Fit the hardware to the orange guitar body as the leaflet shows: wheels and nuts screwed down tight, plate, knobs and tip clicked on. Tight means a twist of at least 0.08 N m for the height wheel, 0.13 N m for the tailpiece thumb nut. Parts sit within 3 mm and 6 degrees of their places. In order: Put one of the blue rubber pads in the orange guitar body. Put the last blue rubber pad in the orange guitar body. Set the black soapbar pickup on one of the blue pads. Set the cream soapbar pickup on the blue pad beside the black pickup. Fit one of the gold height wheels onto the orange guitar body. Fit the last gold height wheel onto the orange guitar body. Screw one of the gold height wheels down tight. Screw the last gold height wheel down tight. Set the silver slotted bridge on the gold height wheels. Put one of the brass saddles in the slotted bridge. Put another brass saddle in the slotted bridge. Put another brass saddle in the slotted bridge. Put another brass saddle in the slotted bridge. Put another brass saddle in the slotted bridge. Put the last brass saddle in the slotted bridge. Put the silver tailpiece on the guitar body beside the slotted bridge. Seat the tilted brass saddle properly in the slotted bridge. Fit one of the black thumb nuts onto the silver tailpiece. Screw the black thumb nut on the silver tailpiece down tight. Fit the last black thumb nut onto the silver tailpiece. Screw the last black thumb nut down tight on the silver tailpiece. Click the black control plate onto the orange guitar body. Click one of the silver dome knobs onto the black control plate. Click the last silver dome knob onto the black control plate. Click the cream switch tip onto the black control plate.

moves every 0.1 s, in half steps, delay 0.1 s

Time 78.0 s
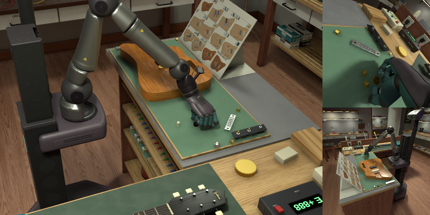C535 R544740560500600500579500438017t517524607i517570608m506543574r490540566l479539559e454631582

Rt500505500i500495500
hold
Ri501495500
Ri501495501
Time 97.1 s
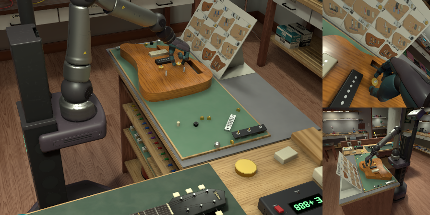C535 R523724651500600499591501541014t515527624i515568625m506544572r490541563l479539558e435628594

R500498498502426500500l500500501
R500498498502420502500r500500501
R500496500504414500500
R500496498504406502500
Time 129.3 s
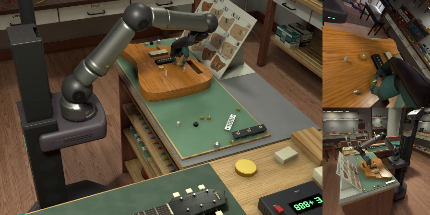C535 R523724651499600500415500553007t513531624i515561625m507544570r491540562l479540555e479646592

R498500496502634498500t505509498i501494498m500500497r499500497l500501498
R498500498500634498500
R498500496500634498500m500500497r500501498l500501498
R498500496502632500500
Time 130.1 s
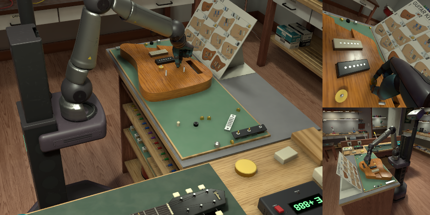C535 R523724650500600500545500589007t513531624i516562625m507545563r490541557l478542551e447629586

R496500498500578498500
R496500500500574498500
R498502500500574498500r499502499
R498500500500576498500
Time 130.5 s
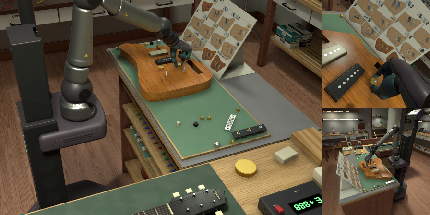C535 R523724650500600500581500559007t514532624i516562625m507545563r490542556l478542551e438628590

R498500500500576498500e458512567
R498500500498582498500
R500500500498598498500
R500500500498616498500
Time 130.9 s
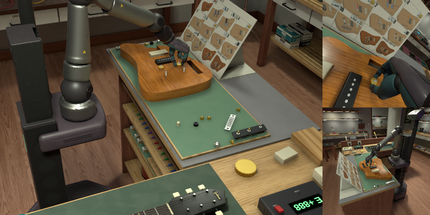C535 R523724650500600501598500518006t515532624i516563625m507545563r490543556l478542550e432629600

R500498500498628496500
R498498500498632496500
R498498500498634498500
R498498500498634498500
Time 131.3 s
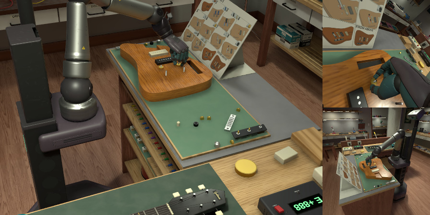C535 R523725651500600500587500451007t514532624i516562625m507545563r490543556l478542550e427637620

R500498502498634500500t506509498
R500500500498624500500
R498500500498586502500
hold
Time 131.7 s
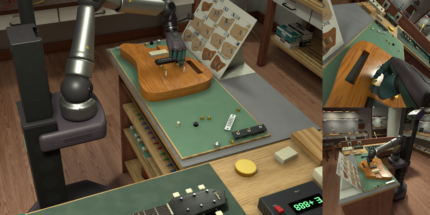C535 R523724651501600499528499404007t516532624i516563625m507545563r490543556l478542550e436651637

R494500499500514502500
Rt501507498
hold
Rt500507498
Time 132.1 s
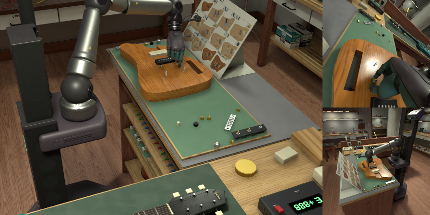C535 R523725651500600499509499400006t518533624i516563625m507545563r490543556l478542550e440655640

R500500498500472500500t500503499i500496499
R500500498500428500500t500499500i500501500
R500500496500388500500t500497500i500502500
R500500496500366500500t500496500i501503500
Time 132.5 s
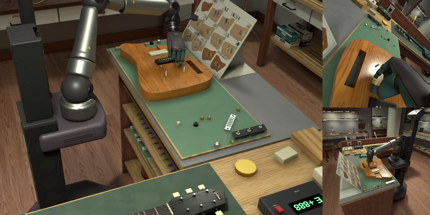C535 R523725651500600499531499405008t518532624i515565625m507545563r490543556l478542550e437652638

R498500498500388500500
R496500498500430500500i500501500
Ri500499500
hold
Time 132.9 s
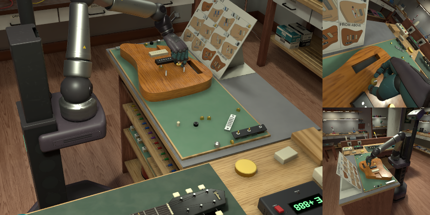C535 R523725651500600499578499437012t519529624i516567625m507545563r490543556l478542550e428640625

Rt499499501i500499500
Rt499498501
Rt496503500i499496500m499499512r501497510l501497509
Rt497504500
Rt497504500i500496500r500498508
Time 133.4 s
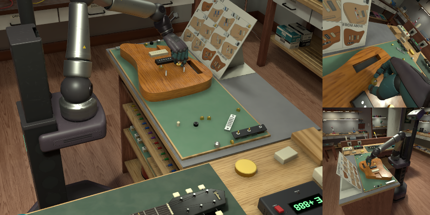C535 R523724651500600499579499439010t518530624i515565625m506544565r490542558l478540553e428640624

Rt499503499i501496499m500500502
Rt500510497i502489497m500500498r500500498l500501498
Rt501516494i503483494m500500497r500500497l501500497
Rt501517494i503482494m500500497r500500497l501500497
Rt500517494i502482494m500500497r500500497l501500497
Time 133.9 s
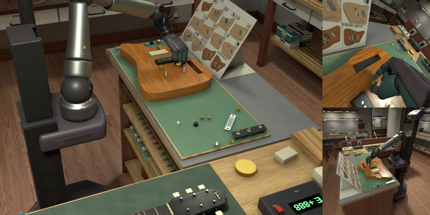C535 R523725651500600499579499438005t517533624i516563625m506544572r490540564l479539557e428640624

R500500496500504500500i502482494m500500497r500500497
R500500496500518500500m500500497r500500497l500500498
R498500496500534500500t501517494m500500497r500500497l500500498
R498500496500544500500
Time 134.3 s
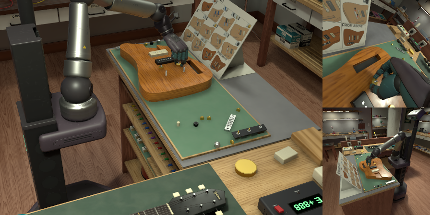C535 R523725651501600499577499436005t516533624i516562625m506544569r490540560l479539554e428640625

R498500496500548500500t502517494m500500497r500501498l500501498
R500500498500548500500
R500500498500550500500m500500497l500501499
R500498498500550500500t504517494m500501498r499501499l500501499
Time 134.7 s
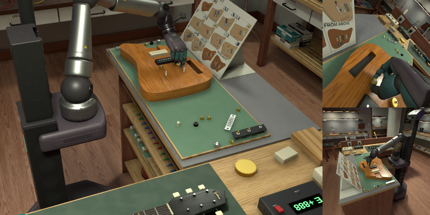C535 R523725651501600499558499419005t514533624i516562625m506544565r490541558l479540552e430645631

R498498496500546500500
R498498496500532500500
Rt507517494i502483494r500501499l500501500
hold
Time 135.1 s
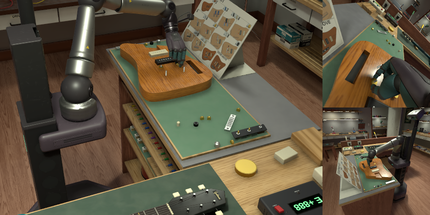C535 R523725651501600498535498406005t512533624i516562625m506545563r490541557l478541551e434650636

Rt508518494r500502499
hold
hold
R498500498502510500500
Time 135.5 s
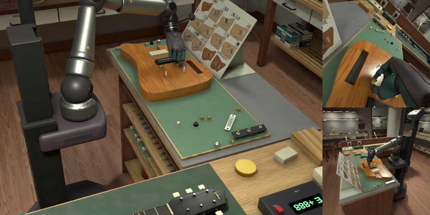C535 R523725651500600498533498406006t513533624i516562625m506545563r490543556l478542551e435650637

R498500498502524500500t508518494
R498500498500536500500
R500498498500542500500
R500498498500536500500
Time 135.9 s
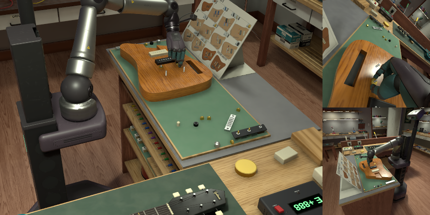C535 R523725651500600499523499403006t514533624i516562625m506545563r490543556l478542551e437652638

Rt509518494i502484494
R498500498
hold
hold
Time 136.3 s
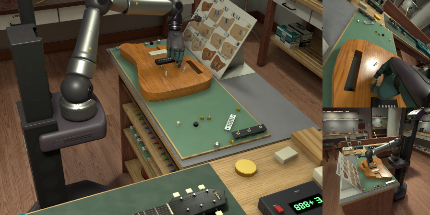C535 R522725651500600499508499400006t514533624i515563625m506545563r490543556l478542551e440655640

hold
Rt505512496i502488496
Rt501503499i500496499
Rt500499500i500501500
Rt500496500i500503500
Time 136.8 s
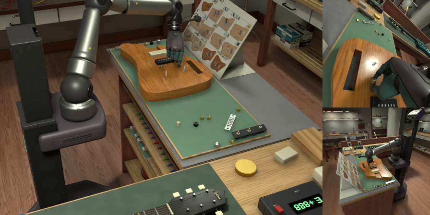C535 R522725651500600499507499400006t515533624i515564625m506545563r490543556l478542551e440655640

Ri500503500
hold
R500498496500494500500t501498500
R500498496500466500500i500501500
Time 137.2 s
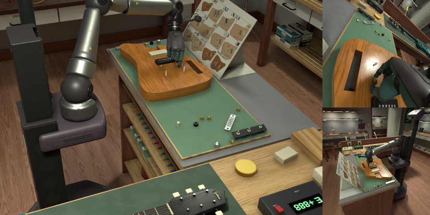C535 R523725651500600499507499400010t515530624i515566625m506545563r490543556l478542551e440655640

R500498498500436500500t501499500
R500498498500414500500
R498498498500408500500
R498498498500406500500t500498500i500499500m500499504r500499502l500499501
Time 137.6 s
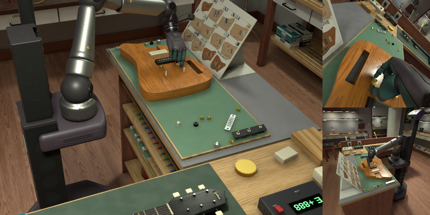C535 R523725651500600499542499409012t516529624i515567625m506545563r490543556l478542551e435650636

R498500498500412500500t499498501m500500506r500498506l501498505
R498500498500438498500i500500501m500499504r500499504l500499503
Ri500500501m500500502
Rt499499500i500500499m500500502r500500502l500500502
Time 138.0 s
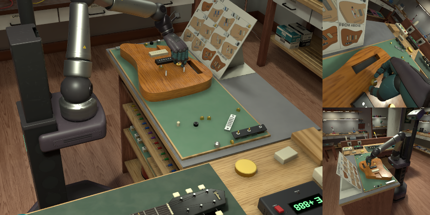C535 R523724651501600499577499437013t516527624i515567626m506544568r490542560l478540555e428641625

R498500500500498500500i500500499
Rm500500502
Rm500500502r500500502l501500501
Rt500498500m500500502r500499501
Rm500500502r500499501
R500500496t500497500r500499501l500499501
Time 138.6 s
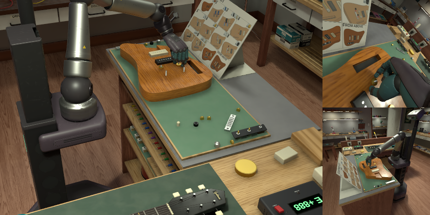C535 R523725651501600499579499438013t515527624i515568625m506544572r490541564l479540557e428640624

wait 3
Rt499498501m500500502r500500502l501500502
Rt500508501i500497501
Rt500503500i500497500
Rt500506500i500495500
